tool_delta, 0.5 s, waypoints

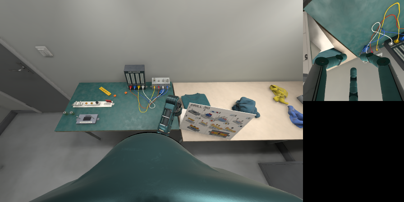R 166 696 403, 4 80 59, -52 -49 70, 41, tips 0 -29 153, 25 14 153, -25 14 152. Base. Camera 1714, 0 83 55, 100 0 0

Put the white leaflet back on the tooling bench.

R465505419516506436501t500500500i500501500m500500500 B500500500
